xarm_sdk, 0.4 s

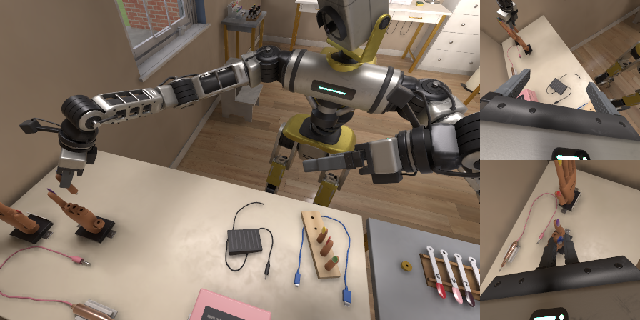R 640 -519 1018, 48 -34 -81, -62 -79 -4, 15. L 403 48 1161, -2 -78 -62, -82 37 -44, 110. Base. Camera 725 33 1471, -59 -31 -74, -47 88 1
right.set_servo_cartesian([640.1, -519.0, 1018.0, -177.5, -35.8, -39.6])
right.set_gripper_position(115)
left.set_servo_cartesian([402.6, 48.3, 1161.3, -145.1, -40.4, -138.4])
left.set_gripper_position(850)
base.move(0.0, 0.0, 0.0)

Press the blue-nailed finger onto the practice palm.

right.set_servo_cartesian([647.5, -518.7, 1017.7, -177.1, -36.1, -39.9])
right.set_gripper_position(2)
left.set_servo_cartesian([402.6, 48.3, 1161.1, -145.1, -40.4, -138.4])
base.move(-0.1, 0.1, 0.0)
